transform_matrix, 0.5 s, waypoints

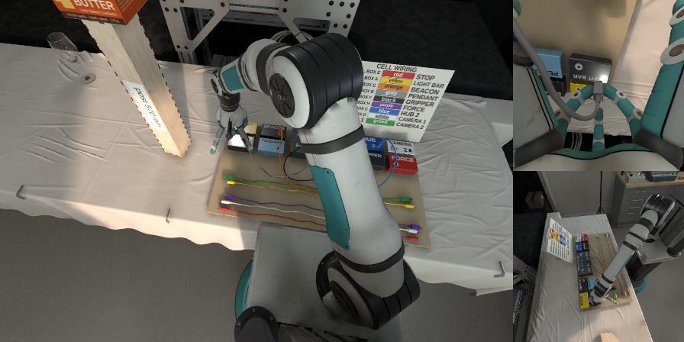R 531 376 156, 6 2 -100, 70 71 5, 111, tips 0 -118 127, 112 -36 129, 9 8 142, -34 48 147, -11 -6 143. Base. Camera 6 200 869, 46 8 -88, 17 -99 0
matrix: -0.712 0.700 0.055 0.531 0.701 0.713 0.015 0.376 -0.029 0.049 -0.998 0.156; gripper: 0.111; thumb: 0.000 -0.118 0.127; index: 0.112 -0.036 0.129; middle: 0.009 0.008 0.142; ring: -0.034 0.048 0.147; little: -0.011 -0.006 0.143
base: 0.000 0.000 0.000

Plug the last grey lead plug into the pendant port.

matrix: -0.999 0.024 0.023 0.544 0.025 0.999 0.030 0.278 -0.022 0.031 -0.999 0.189; gripper: 0.096; middle: 0.000 0.001 0.135; little: -0.001 0.001 0.135
